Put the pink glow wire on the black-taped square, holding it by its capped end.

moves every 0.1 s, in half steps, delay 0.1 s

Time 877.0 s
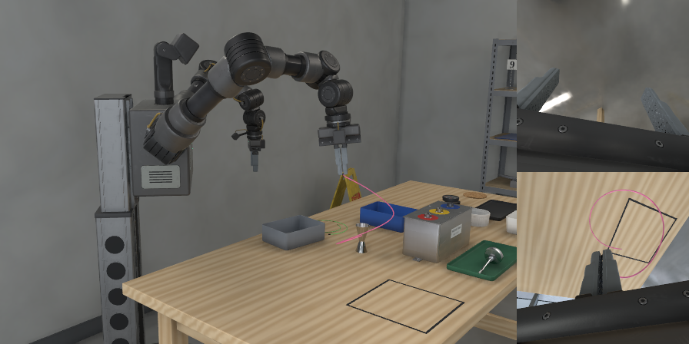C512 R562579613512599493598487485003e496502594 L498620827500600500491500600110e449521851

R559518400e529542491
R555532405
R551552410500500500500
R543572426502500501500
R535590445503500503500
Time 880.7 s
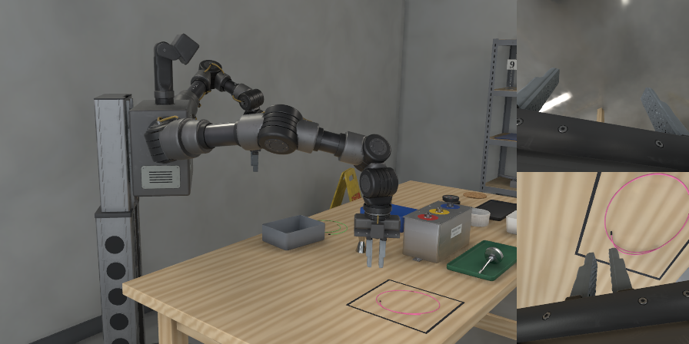C512 R576628580501600500599499484018e516545591 L498620827500600500491500600110e449521851

R473440511499500502540
R480458510
R490478505
hold
R498500499
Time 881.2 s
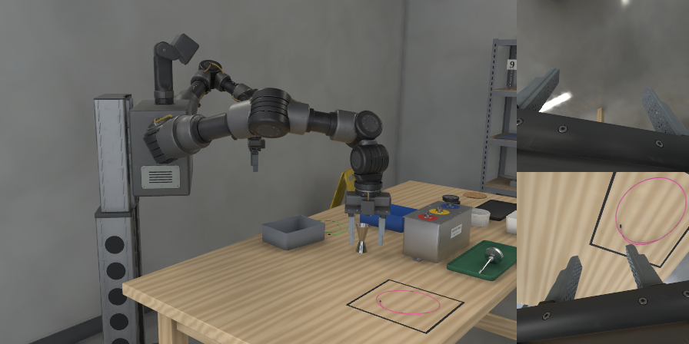C512 R571616582500600500599500484060e510534586 L498620827500600500491500600110e449521851

hold
hold
hold
hold
hold
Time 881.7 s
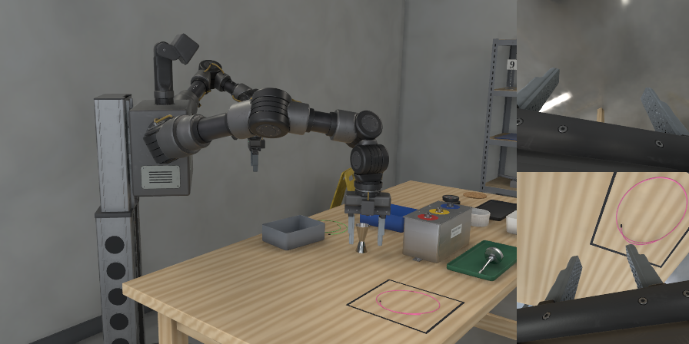C512 R571616582500600500599500484060e510534586 L498620827500600500491500600110e449521851

hold
hold
hold
hold
hold
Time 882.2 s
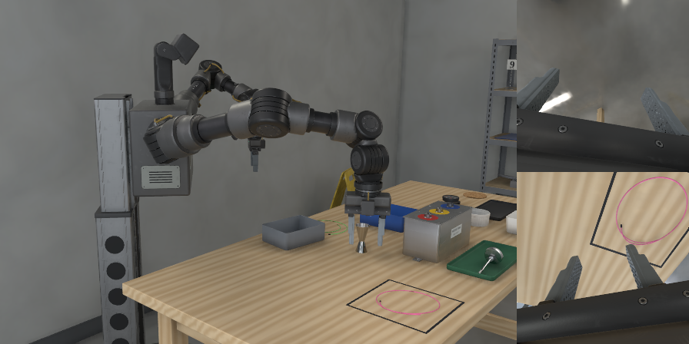C512 R571616582500600500599500484060e510534586 L498620827500600500491500600110e449521851

done
